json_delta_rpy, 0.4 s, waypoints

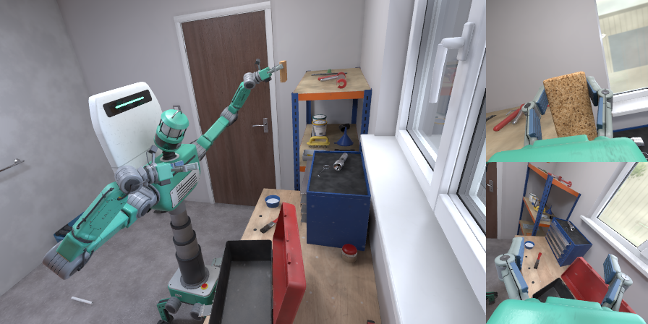R 367 -302 546, 56 82 -12, 82 -53 24, 116. L 558 502 772, 94 -1 34, 0 -100 -2, 60. Base. Camera 877 -1049 950, -34 84 -43, 94 32 -11

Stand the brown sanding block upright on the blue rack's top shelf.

{"right": {"position": {"x": 1.3, "y": 0.2, "z": -0.3}}, "left": {"position": {"x": 2.0, "y": 0.3, "z": -0.1}, "rotation": {"roll": -0.1, "pitch": 0.0, "yaw": 0.0}, "grip": 0.44}, "base": {"forward": -13.4, "left": 64.4, "turn_left": 1.5}}
